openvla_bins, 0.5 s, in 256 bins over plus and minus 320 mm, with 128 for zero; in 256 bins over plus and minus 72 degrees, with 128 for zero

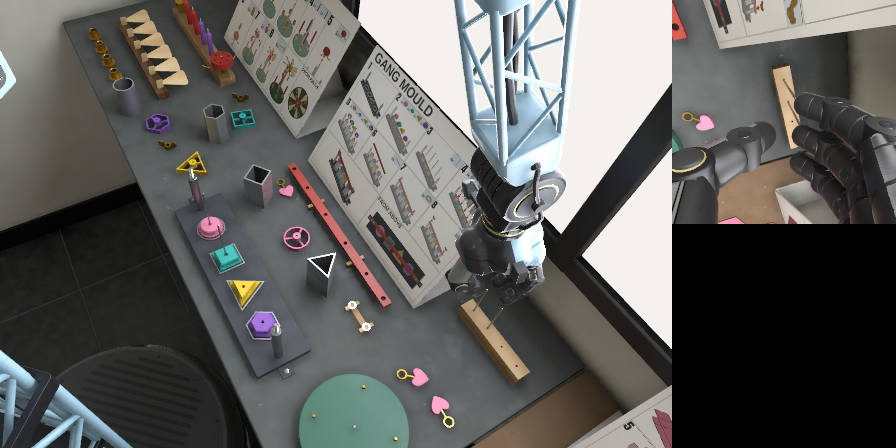R 241 92 835, 13 53 84, 96 -29 4, 14, tips 0 -19 176, 30 17 178, 0 17 178, -30 17 178. Camera 905, 6 -57 -82

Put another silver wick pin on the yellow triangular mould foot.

140 138 136 128 128 128 23 128 128 128 128 128 128 128 128 128 128 128 128
